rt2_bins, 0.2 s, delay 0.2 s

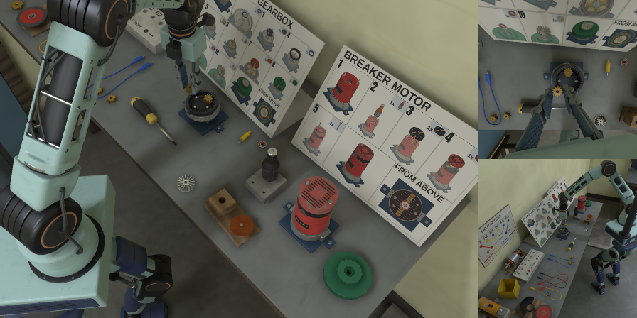R 283 462 121, 0 0 -100, 80 -60 0, 25. Base. Camera 346 -371 1005, 5 55 -84, 100 -9 0

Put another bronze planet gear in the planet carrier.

0 129 128 122 128 128 128 255 128 128 128
